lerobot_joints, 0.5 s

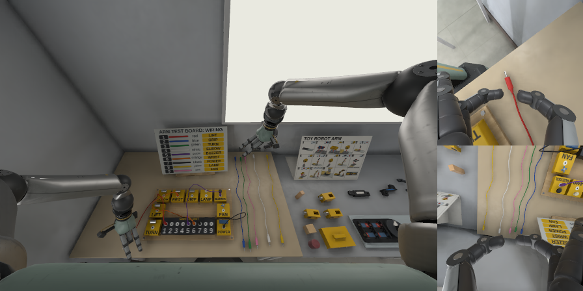R joints 107 28 -126 86 -63 16 42, 596 -213 287, 0 0 -100, -25 97 0, 16, tips 0 -18 129, 23 103 129, 0 16 130, -23 103 129. L joints 66 56 -122 93 -67 -10 -1, 255 439 39, -42 20 -88, 64 76 -13, 20, tips 0 20 128, 23 -99 132, 0 -18 130, -23 -96 135. Torso joints 879. Base. Head 0 49. Camera 133 1 843, 66 0 -75, 0 -100 0
{"right_j1.pos": 106.6, "right_j2.pos": 28.0, "right_j3.pos": -125.5, "right_j4.pos": 85.6, "right_j5.pos": -63.4, "right_j6.pos": 16.4, "right_j7.pos": 42.5, "right_grip.pos": 13, "right_thumb_x.pos": 0.0, "right_thumb_y.pos": -18.1, "right_thumb_z.pos": 129.1, "right_index_x.pos": 23.0, "right_index_y.pos": 103.1, "right_index_z.pos": 128.8, "right_middle_x.pos": 0.0, "right_middle_y.pos": 16.0, "right_middle_z.pos": 130.2, "right_ring_x.pos": -23.0, "right_ring_y.pos": 103.1, "right_ring_z.pos": 128.8, "left_j1.pos": 66.4, "left_j2.pos": 55.8, "left_j3.pos": -122.1, "left_j4.pos": 93.3, "left_j5.pos": -66.6, "left_j6.pos": -9.9, "left_j7.pos": -1.3, "left_grip.pos": 16, "left_thumb_x.pos": 0.0, "left_thumb_y.pos": 19.7, "left_thumb_z.pos": 128.2, "left_index_x.pos": 23.0, "left_index_y.pos": -99.3, "left_index_z.pos": 132.1, "left_middle_x.pos": 0.0, "left_middle_y.pos": -18.0, "left_middle_z.pos": 130.4, "left_ring_x.pos": -23.0, "left_ring_y.pos": -96.4, "left_ring_z.pos": 134.5, "t1.pos": 878.9, "forward.pos": 0.0, "left.pos": 0.0, "turn_left.pos": 0.0, "pan.pos": 0.1, "tilt.pos": 48.8}

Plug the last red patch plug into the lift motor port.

{"right_j1.pos": 106.6, "right_j2.pos": 28.0, "right_j3.pos": -125.5, "right_j4.pos": 85.7, "right_j5.pos": -63.4, "right_j6.pos": 16.4, "right_j7.pos": 42.5, "right_grip.pos": 13, "right_thumb_x.pos": 0.0, "right_thumb_y.pos": -17.8, "right_thumb_z.pos": 128.9, "right_index_x.pos": 23.0, "right_index_y.pos": 103.2, "right_index_z.pos": 129.0, "right_middle_x.pos": 0.0, "right_middle_y.pos": 16.1, "right_middle_z.pos": 130.2, "right_ring_x.pos": -23.0, "right_ring_y.pos": 103.2, "right_ring_z.pos": 129.0, "left_j1.pos": 67.1, "left_j2.pos": 55.0, "left_j3.pos": -121.5, "left_j4.pos": 93.1, "left_j5.pos": -67.9, "left_j6.pos": -9.2, "left_j7.pos": -0.7, "left_grip.pos": 16, "left_thumb_x.pos": 0.0, "left_thumb_y.pos": 20.0, "left_thumb_z.pos": 128.4, "left_index_x.pos": 23.0, "left_index_y.pos": -102.5, "left_index_z.pos": 129.0, "left_middle_x.pos": 0.0, "left_middle_y.pos": -17.4, "left_middle_z.pos": 130.3, "left_ring_x.pos": -23.0, "left_ring_y.pos": -103.0, "left_ring_z.pos": 129.3, "t1.pos": 878.9, "forward.pos": 0.1, "left.pos": 0.0, "turn_left.pos": 0.0, "pan.pos": 0.2, "tilt.pos": 48.8}
